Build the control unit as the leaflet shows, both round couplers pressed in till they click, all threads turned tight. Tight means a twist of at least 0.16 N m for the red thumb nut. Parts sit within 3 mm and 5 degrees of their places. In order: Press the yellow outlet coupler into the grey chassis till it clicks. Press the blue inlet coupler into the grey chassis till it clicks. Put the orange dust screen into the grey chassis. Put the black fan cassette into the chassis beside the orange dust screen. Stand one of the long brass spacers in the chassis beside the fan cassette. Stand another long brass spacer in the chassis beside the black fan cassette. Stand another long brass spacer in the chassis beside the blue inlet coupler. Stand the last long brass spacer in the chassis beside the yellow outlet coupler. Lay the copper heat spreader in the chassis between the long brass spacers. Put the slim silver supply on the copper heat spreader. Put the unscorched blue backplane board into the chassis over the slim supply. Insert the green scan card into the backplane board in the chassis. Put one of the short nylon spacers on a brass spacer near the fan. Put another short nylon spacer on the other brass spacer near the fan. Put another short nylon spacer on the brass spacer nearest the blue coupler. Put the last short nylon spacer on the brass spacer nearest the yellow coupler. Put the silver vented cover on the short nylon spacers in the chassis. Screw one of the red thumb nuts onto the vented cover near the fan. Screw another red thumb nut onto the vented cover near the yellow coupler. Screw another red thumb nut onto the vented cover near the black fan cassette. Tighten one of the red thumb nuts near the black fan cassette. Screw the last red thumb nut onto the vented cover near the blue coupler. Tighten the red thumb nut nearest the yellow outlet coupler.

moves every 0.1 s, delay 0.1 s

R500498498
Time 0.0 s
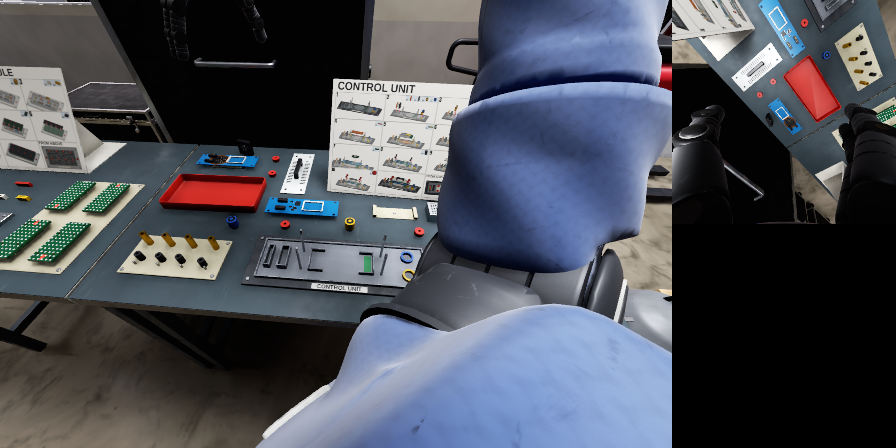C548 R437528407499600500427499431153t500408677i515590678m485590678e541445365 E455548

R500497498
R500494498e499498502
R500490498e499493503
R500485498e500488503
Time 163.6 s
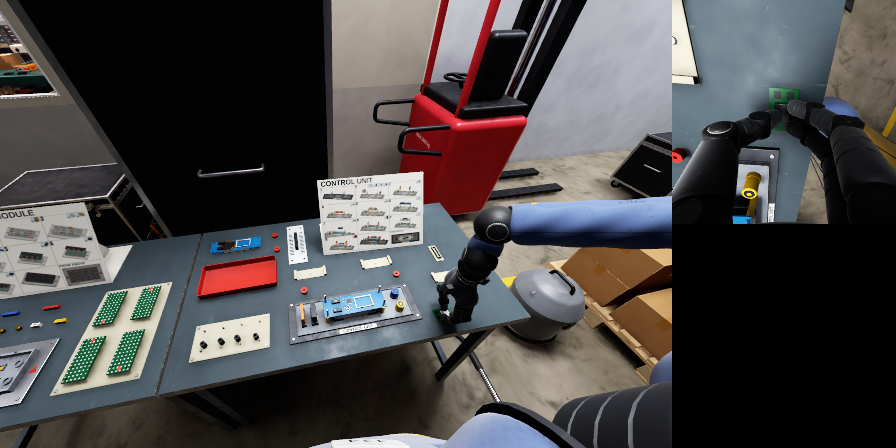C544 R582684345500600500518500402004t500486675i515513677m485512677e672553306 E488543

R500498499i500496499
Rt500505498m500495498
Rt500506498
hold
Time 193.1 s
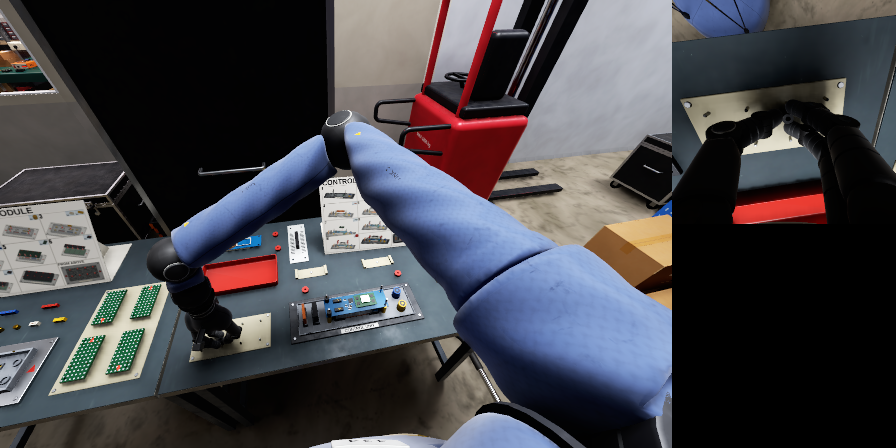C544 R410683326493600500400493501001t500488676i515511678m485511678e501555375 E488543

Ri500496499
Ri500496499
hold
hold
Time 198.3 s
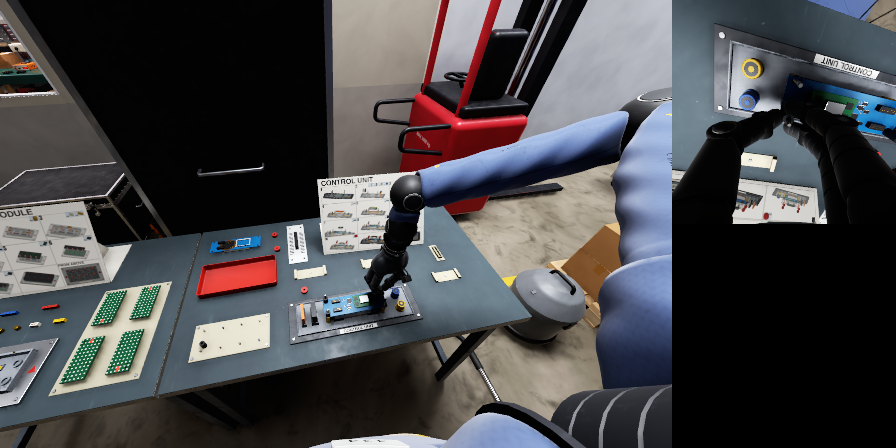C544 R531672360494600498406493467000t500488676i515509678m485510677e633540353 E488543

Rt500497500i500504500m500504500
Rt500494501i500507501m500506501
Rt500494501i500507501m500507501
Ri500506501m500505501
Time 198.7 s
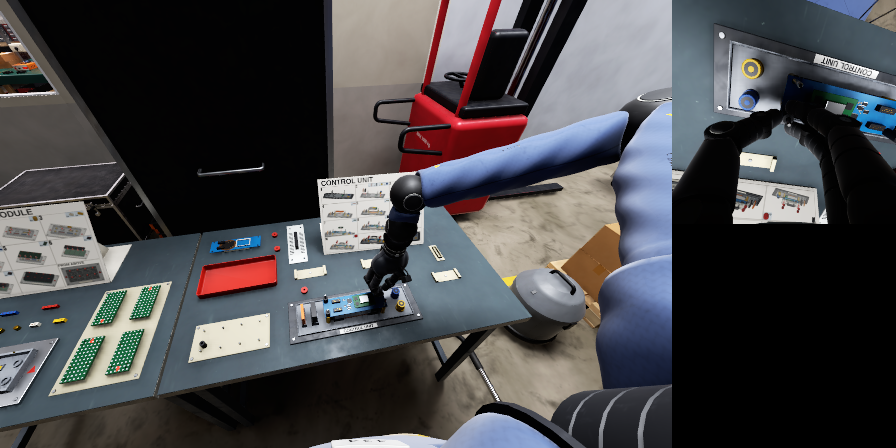C544 R531672359494600498406493467005t500485676i515512678m485513678e633540353 E488543

Rt500499500i500502500m500502500
hold
hold
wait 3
R500491499
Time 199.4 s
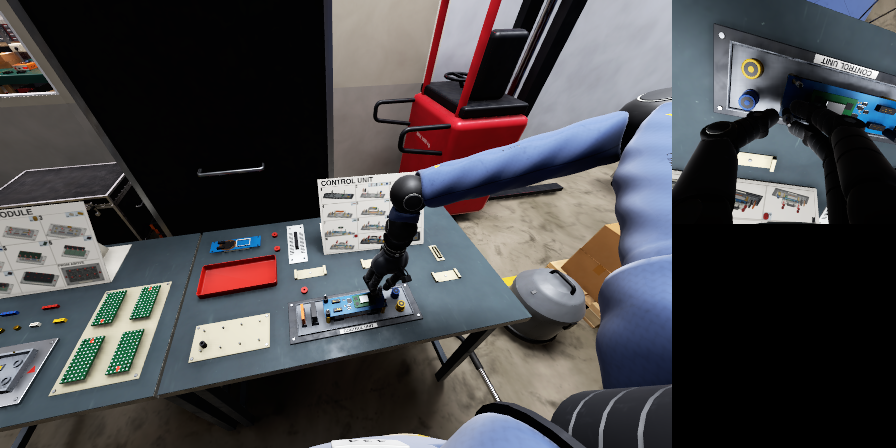C544 R531672359494600498406493467013t500482677i515517678m485517678e633540353 E488543

R499483499
R498473499
R494468497500501500500t500497500i500503500m500503500
R478469492500504500500e486481507
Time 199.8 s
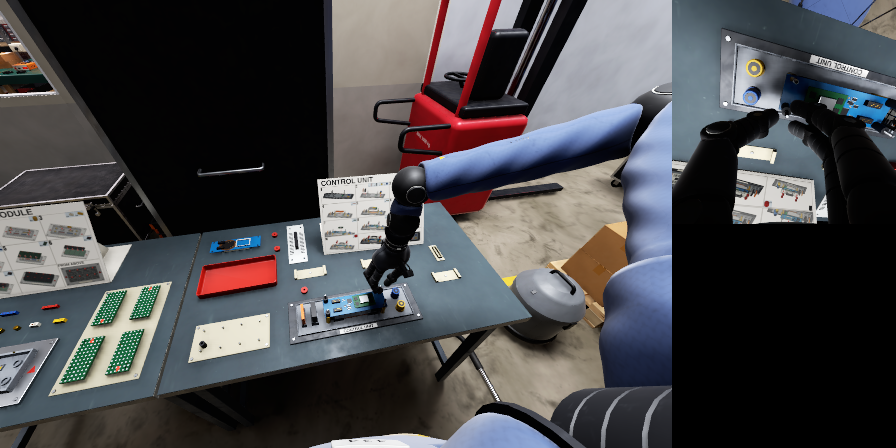C544 R531665359493600498406493467013t500482677i515517678m485517678e634537351 E488543

R459475487500507499500e464483523
R443487484500510499500e446490534
R437499482499511500500e440499535
R437505481500511500500e436504534
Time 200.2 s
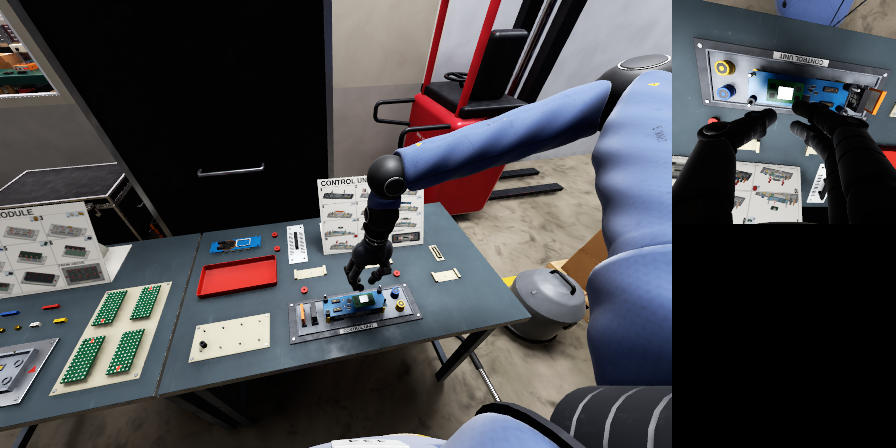C544 R513657355494600499403494478018t500479677i515520678m485519678e620530360 E488543

R437505480500512500500e433506531
R436505479500512501500e430508526
R437505480500512501500e432509521
R437504481500512501500e432508517
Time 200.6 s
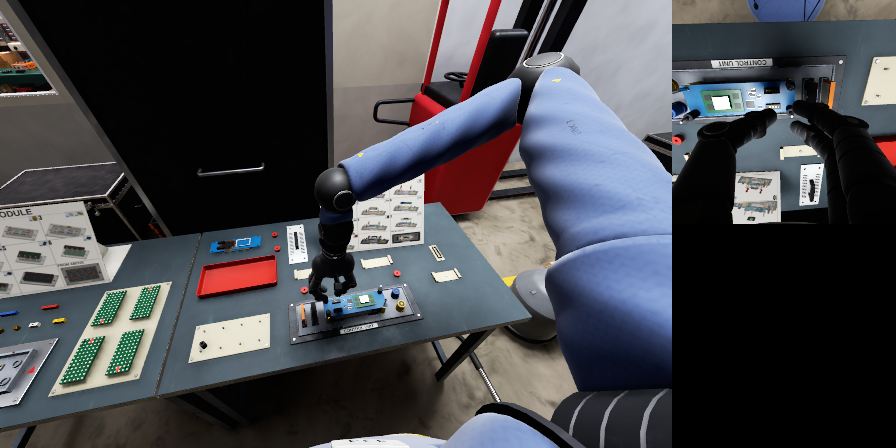C544 R487659347494600500400494495018t500479677i515520678m485519678e590531374 E488543

R437504481500511501500
R436506481501511501500
R436505480501512501500e430512505
R437505480500512500500e431510501
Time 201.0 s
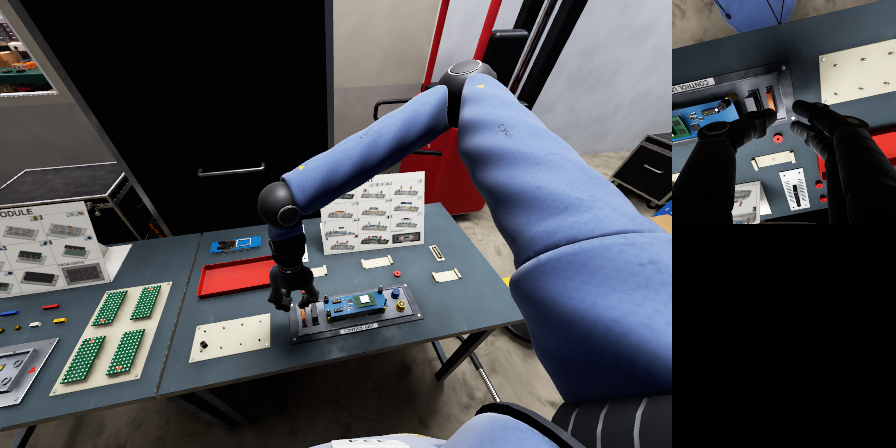C544 R460662340494600501401494512018t500479677i515520678m485519678e559535381 E488543

R436505481500512500500e434511498
R436505481501511501500e435512494
R437505481501511501500e438512491
R437505480501511501500e439513488
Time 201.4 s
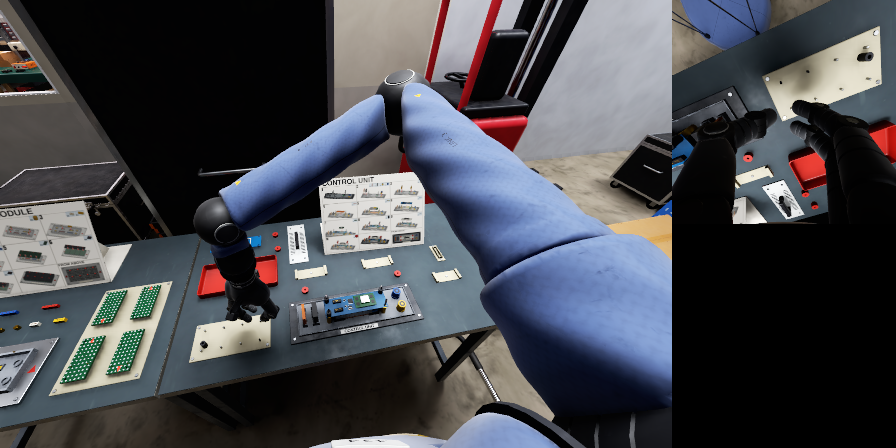C544 R434665333494600502404494529018t500479677i515520678m485519678e529539381 E488543

R437505480501512501500e440515485
R441506482501511501500e446513484
R447508484500510501500e451514482
R457511487500508501500
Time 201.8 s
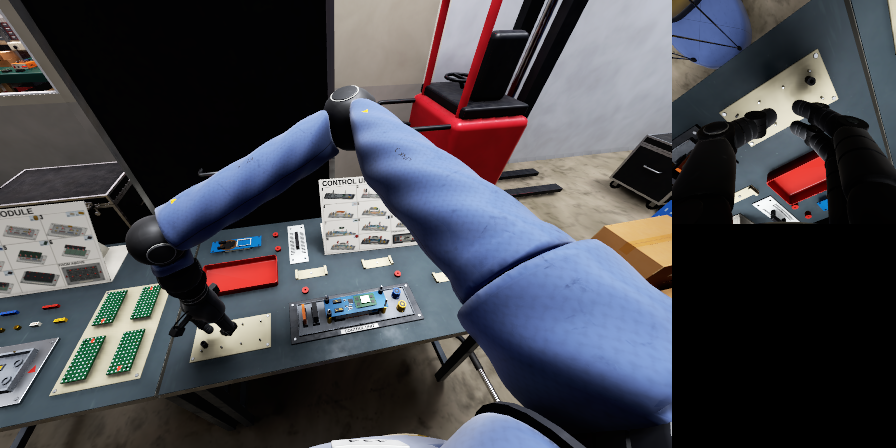C544 R409668327495600503410494544018t500479677i515520678m485519678e503544375 E488543

R469515490501505501500
R484514495501503501500
R494511498
hold
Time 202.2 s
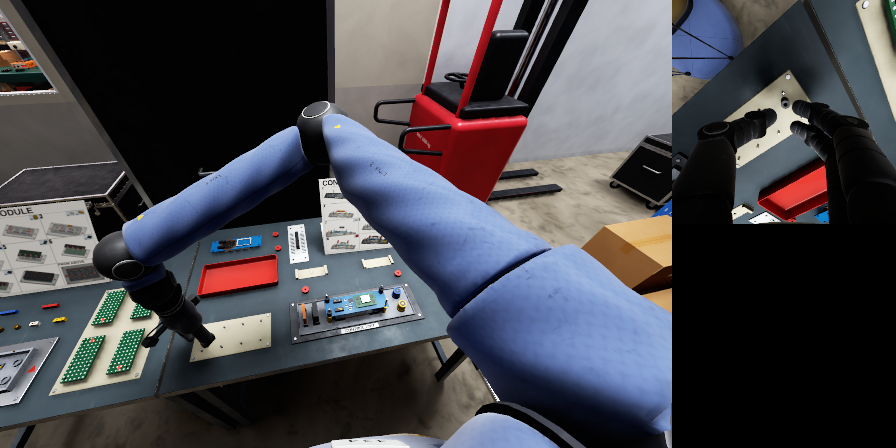C544 R398673324495600504414494551018t500479677i515520678m485520678e490549370 E488543

R501501499
hold
hold
hold
hold
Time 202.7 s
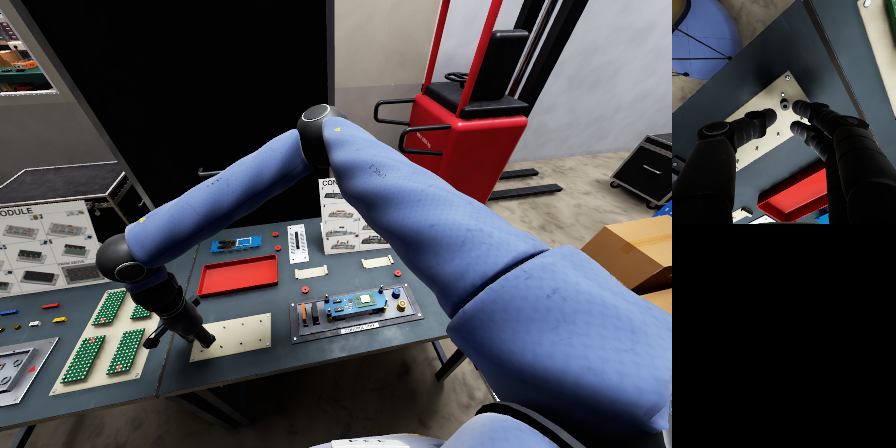C544 R397674324494600504414493550018t500479677i515520678m485520678e490551370 E488543

hold
R501499500
hold
R500499499
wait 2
R499506497
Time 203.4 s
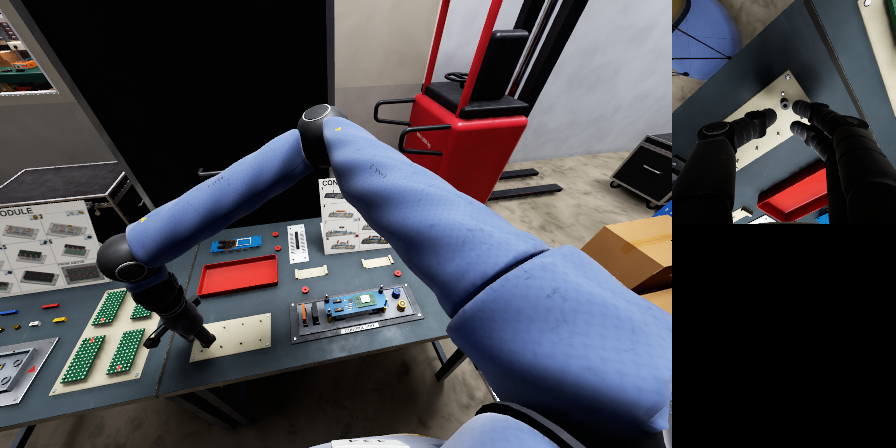C544 R397674324494600504414493550018t500479677i515520678m485520678e490551370 E488543

R499512496
R499517496
R499517498e497511498
R500515498e499510499
